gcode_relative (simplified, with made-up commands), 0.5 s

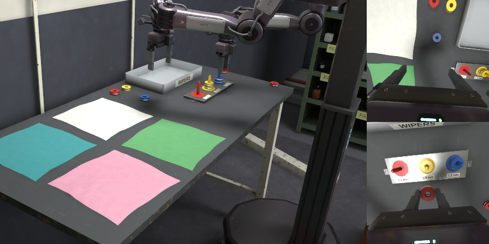R 396 -40 116, -1 -1 -100, -1 -100 1, 39. L 522 266 185, 0 0 -100, 0 -100 0, 110. Base. Camera -303 1568 671, 43 -80 -43, -86 -51 8

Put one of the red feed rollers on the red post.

T1 G91 G1 X52.8 Y84.4 Z-10.2 A0.0 B0.0 C0.0 S30.4
T2 G91 G1 X-0.2 Y0.8 Z-0.2
